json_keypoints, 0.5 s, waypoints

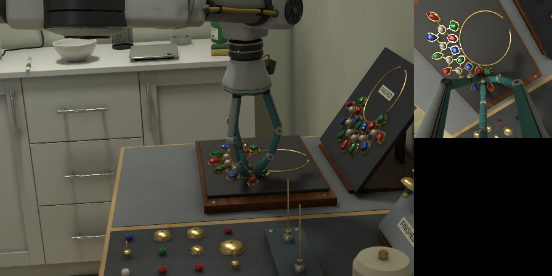R 615 -68 41, 0 0 -100, 45 -89 0, 11, tips 0 -12 199, 10 6 200, -10 7 199. Base. Camera 569 -1212 489, -2 95 -32, 100 1 -4
{"arm": {"points": [614.6, -68.1, 161.3, 607.7, -54.1, 41.3, 621.8, -82.0, 41.3], "thumb": [0.0, -11.8, 199.4], "index": [10.5, 6.5, 199.5], "middle": [-10.1, 6.5, 199.3]}, "base": [0.0, 0.0, 0.000]}

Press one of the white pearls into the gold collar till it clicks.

{"arm": {"points": [614.6, -67.8, 179.7, 606.8, -51.7, 59.7, 622.9, -83.6, 59.7], "thumb": [0.0, -13.4, 199.4], "index": [11.6, 7.1, 199.3], "middle": [-12.2, 7.5, 199.3]}, "base": [0.1, 0.0, 0.000]}
